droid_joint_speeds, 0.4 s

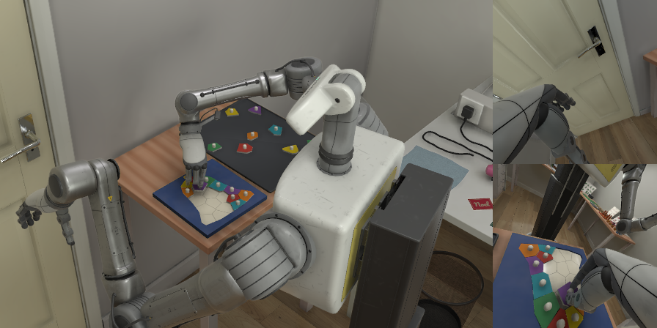R joints 56 58 -64 92 115 -81 -93, 560 -268 46, 0 0 -100, -65 76 0, 1, tips 16 36 134, 17 61 136, 7 47 77, -11 44 68. L joints 37 12 -6 118 9 -115 21, 635 226 224, 0 0 -100, -100 0 0, 104, tips 9 10 133, 25 -112 135, 6 -113 135, -11 -113 131. Torso joints 741. Base. Camera -297 971 1341, 38 -68 -63, -86 -51 3

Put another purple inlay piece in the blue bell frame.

[-0.01, -0.01, 0.00, -0.01, -0.02, 0.01, -0.01, 1.00, 0.000, 0.000, 0.000, 0.000, 0.000, 0.000, 0.000, 0.000, 0.000, 0.000, 0.000, 0.000, 0.00, 0.00, 0.00, 0.00, 0.00, 0.00, 0.00, 0.00, 0.000, 0.000, 0.000, 0.000, 0.000, 0.000, 0.000, 0.000, 0.000, 0.000, 0.000, 0.000, 0.000, 0.000, 0.000, 0.000]
